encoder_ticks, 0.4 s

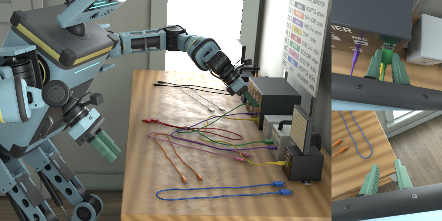R joints 131 96 -92 130 -105 56 28, 481 -414 154, 69 14 -71, 19 -98 0, 30. L joints 129 47 -103 91 -127 67 77, 698 339 106, 65 25 -72, 37 -93 1, 20. Torso joints 352. Base. Camera 1003 -1454 679, -33 89 -33, 93 36 4
3538,3141,1005,3521,858,2684,2363,30,3515,2579,875,3080,599,2808,2924,20,352,0,0,2048

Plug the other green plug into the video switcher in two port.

3536,3134,1004,3517,856,2685,2366,30,3506,2566,877,3037,597,2785,2908,0,352,0,0,2048
